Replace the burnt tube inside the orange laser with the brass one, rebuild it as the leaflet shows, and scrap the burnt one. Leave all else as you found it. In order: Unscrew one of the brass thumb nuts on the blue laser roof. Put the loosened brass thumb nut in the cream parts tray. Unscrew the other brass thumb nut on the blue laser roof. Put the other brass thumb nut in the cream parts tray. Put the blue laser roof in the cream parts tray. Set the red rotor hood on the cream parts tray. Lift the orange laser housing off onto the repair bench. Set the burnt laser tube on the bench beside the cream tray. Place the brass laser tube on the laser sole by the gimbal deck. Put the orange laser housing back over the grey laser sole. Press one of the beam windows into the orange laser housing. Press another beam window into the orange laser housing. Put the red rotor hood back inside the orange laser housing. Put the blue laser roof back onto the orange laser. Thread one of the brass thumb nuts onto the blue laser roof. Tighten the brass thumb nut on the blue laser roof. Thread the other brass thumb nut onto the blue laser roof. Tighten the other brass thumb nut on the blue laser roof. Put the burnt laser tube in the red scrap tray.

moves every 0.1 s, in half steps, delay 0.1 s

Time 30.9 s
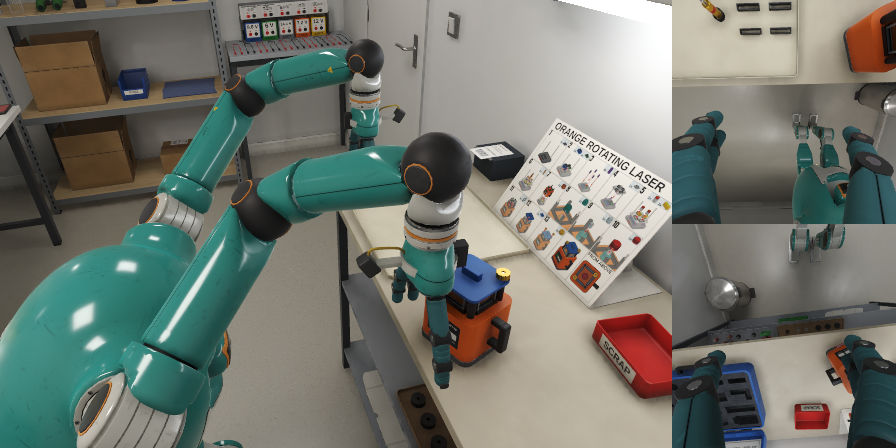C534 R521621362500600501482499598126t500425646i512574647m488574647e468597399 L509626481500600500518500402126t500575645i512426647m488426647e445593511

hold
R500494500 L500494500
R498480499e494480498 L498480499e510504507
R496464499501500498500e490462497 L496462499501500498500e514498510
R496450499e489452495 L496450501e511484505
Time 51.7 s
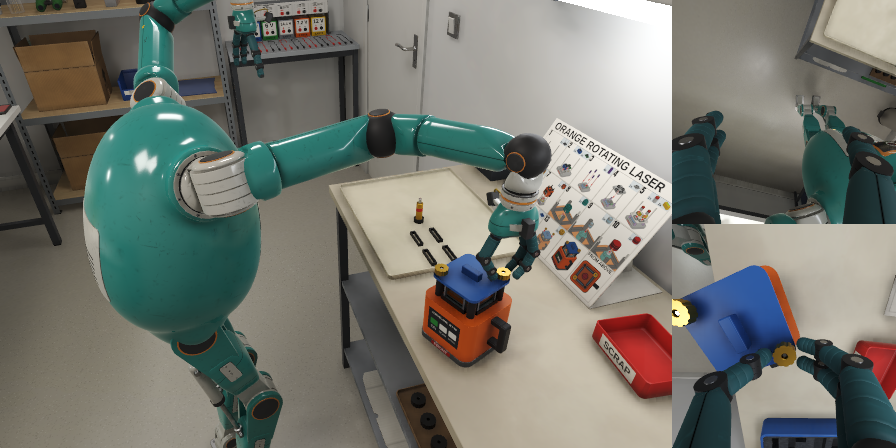C534 R570651427500600501598500521024t500479646i512521647m488521647e517603477 L435599591500600500551500414126t500575645i512426647m488426647e370571613

R500500500498566499500t500501500i500495500m500495500
R501500502500516500500t500504498i500499499m500499499
R502500501500458500500t500508497i500496498m500496498
R500500500500412500500t500513495i500494497m500494497
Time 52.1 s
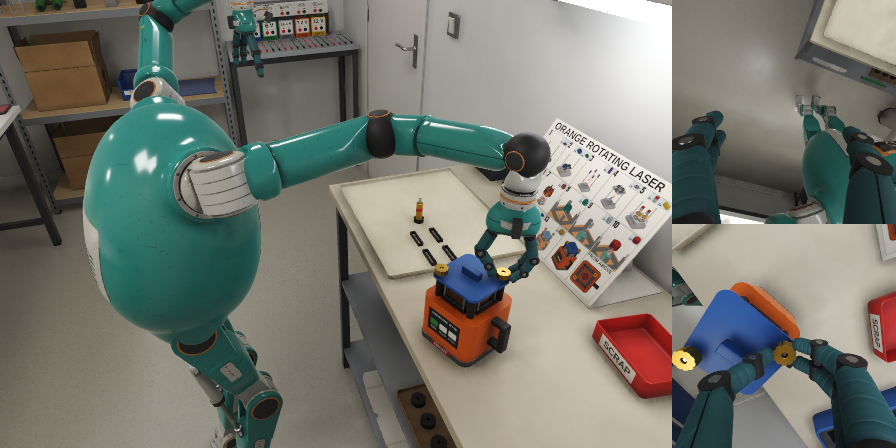C534 R570651427500600500599500487019t500481646i512518647m488517646e517603477 L435599591500600500551500414126t500575645i512426647m488426647e370571613

R501500498500392500500t500512496i500494498
R502500499500388500500i500494498m500494498
R502500499500388500500
R502500499499388502500
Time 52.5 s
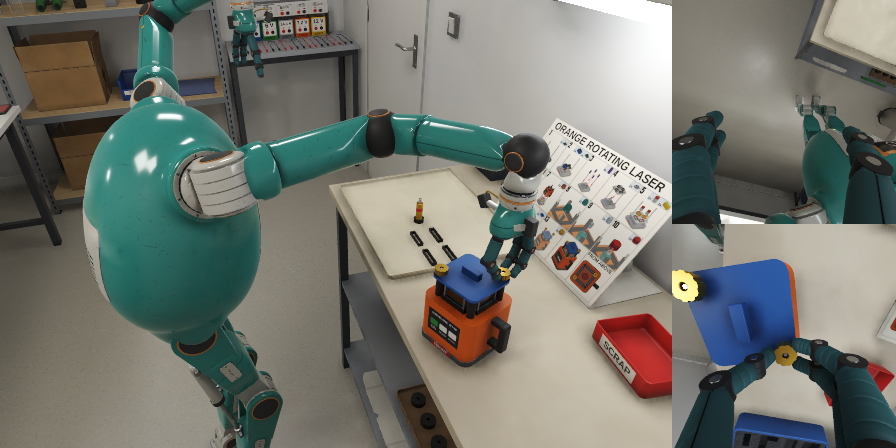C534 R570651427500600500579500561016t500483645i512517646m488516646e517603477 L435599591500600500551500414126t500575645i512426647m488426647e370571613

R504500499499388502500
R504500499500388500500
R502498499500388500500
R502500501500388500500
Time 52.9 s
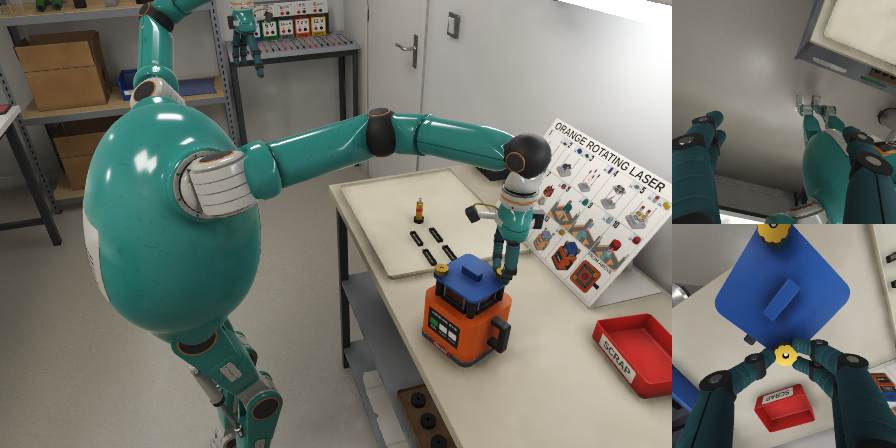C534 R571651427500600500509500600016t500483645i512517646m488516646e517602477 L435599591500600500551500414126t500575645i512426647m488426647e370571613

R504500501500388500500
R504498501500388500500
R502500501499388502500
R502500501499388502500
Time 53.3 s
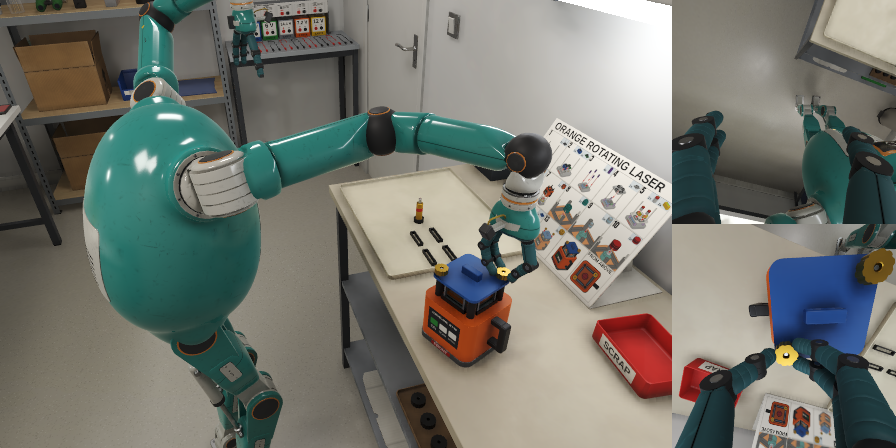C534 R571651427500600500433500574016t500484645i512517646m488516646e517601477 L435599591500600500551500414126t500575645i512426647m488426647e370571613

R501500502500388500500
R501500502500388500500
R499500502500388500500
R500500500500388500500
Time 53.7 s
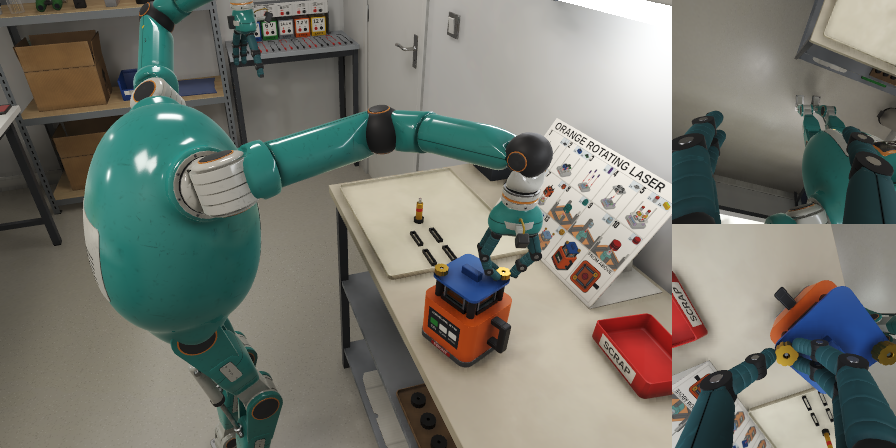C534 R571651427500600500400500500016t500484645i512517646m488517646e517601477 L435599591500600500551500414126t500575645i512426647m488426647e370571613

R500500500500388500500
R500498500500388500500e498486499
R500500500500388500500
R500500500500388500500
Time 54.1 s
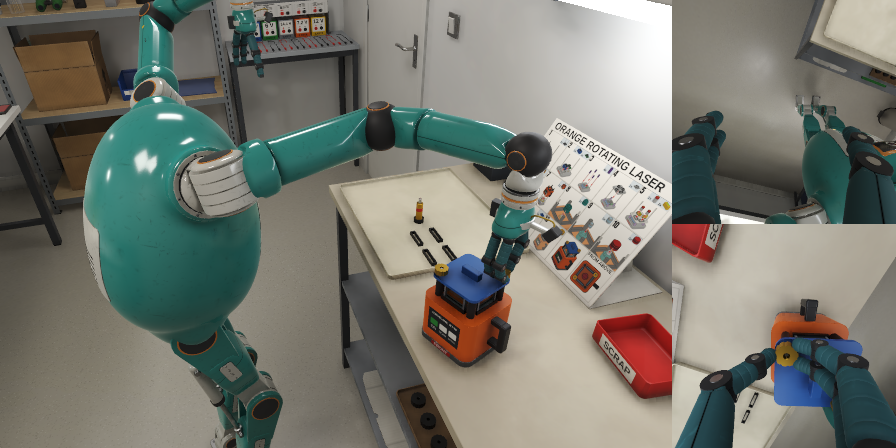C534 R571651428500600501432500426016t500484645i512517646m488517646e516599477 L435599591500600500551500414126t500575645i512426647m488426647e370571613

R500500500500388500500
R501500498500388500500
R501500498500388500500
R501500498500396500500t500507497i500495498m500494498
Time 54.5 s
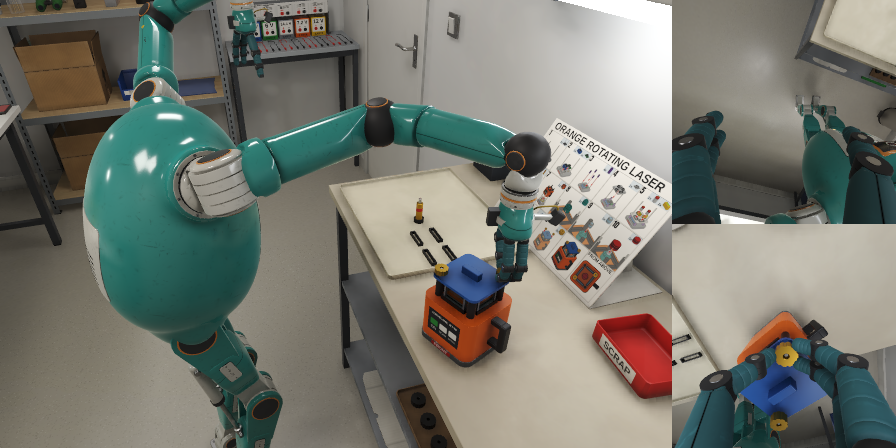C534 R571651428500600500509500400016t500483645i512517646m488517646e516597477 L435599591500600500551500414126t500575645i512426647m488426647e370571613

R501500498500434500500t500503499i500498499m500498499
Rt500499500i500501500m500501500
R502500499500496500500t500498500i500503500m500503500
Rt500497499i500504500m500504500
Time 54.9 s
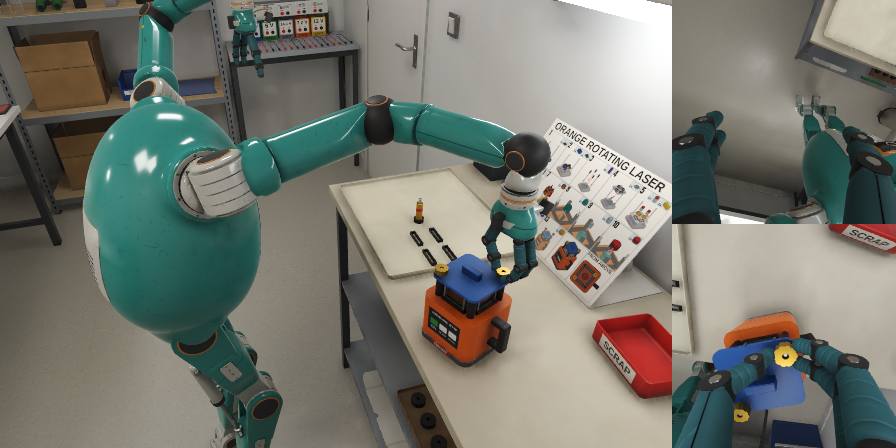C534 R571651428500600500546500411019t500482646i512517646m488517646e516596477 L435599591500600500551500414126t500575645i512426647m488426647e370571613

Rm500504500
R500500500i500501500m500502500
Rt500499500
hold
Rt500498500i500501500
Rt500498501i500501501
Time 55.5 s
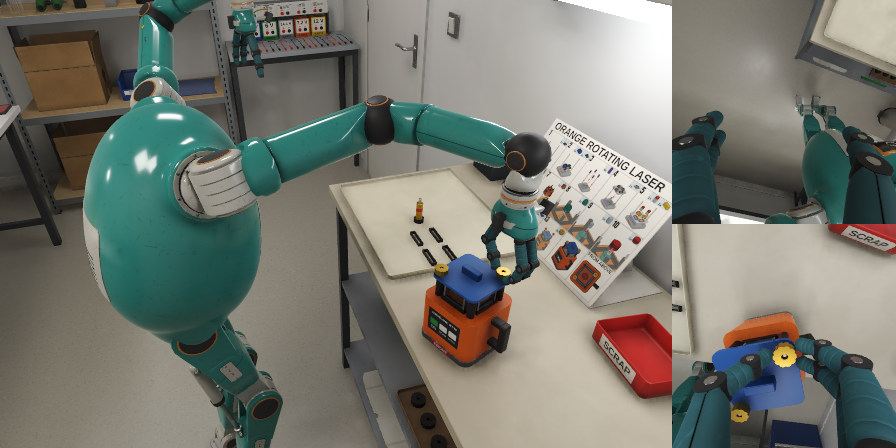C534 R571651427500600500546500411025t500478645i512520646m488521646e516596477 L435599591500600500551500414126t500575645i512426647m488426647e370571613

Ri500502501m500501501
hold
R500500500500508500500
R500500500500546500500
R502500501500586500500
R502500501500606500500
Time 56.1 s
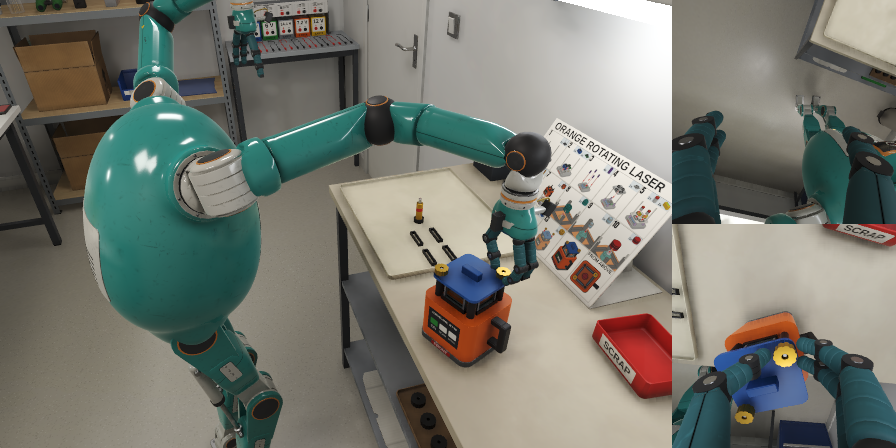C534 R571651427500600501533501406028t500477646i512522646m488522647e516596477 L435599591500600500551500414126t500575645i512426647m488426647e370571613

R502500501500612500500
R500500500500612500500
R502500499498612499500
R502500499498612499500
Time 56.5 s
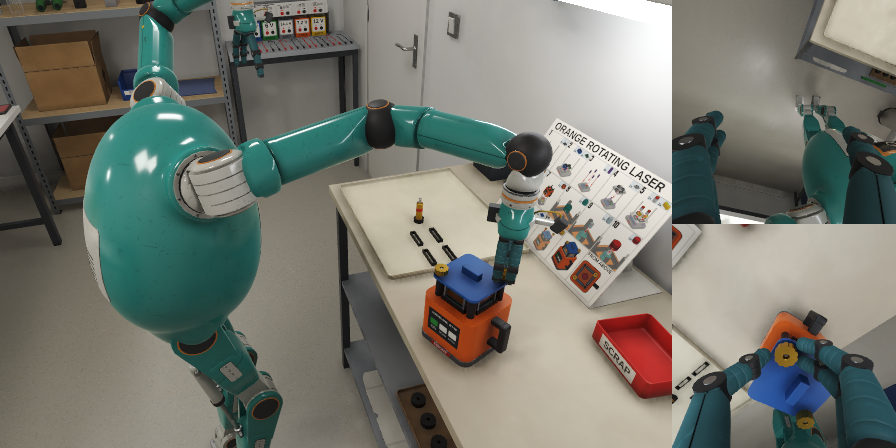C534 R571651428500600501455500411028t500477646i512522646m488522647e516598477 L435599591500600500551500414126t500575645i512426647m488426647e370571613

R501500498500612500500
R501500498501612498500
R501500498501612498500
R500500500500612500500
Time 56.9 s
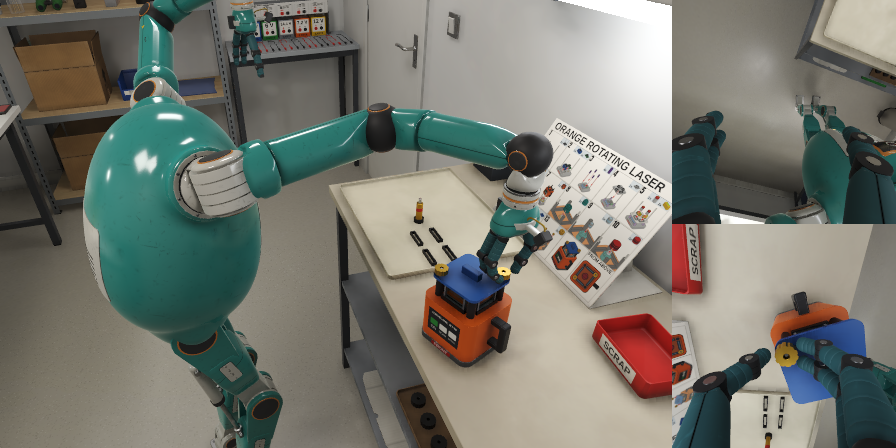C534 R571651427500600500404500473028t500477646i512522646m488522647e517600477 L435599591500600500551500414126t500575645i512426647m488426647e370571613

R499500498500612500500
R499500498500612500500
R499500498500612500500
R498500499500612500500
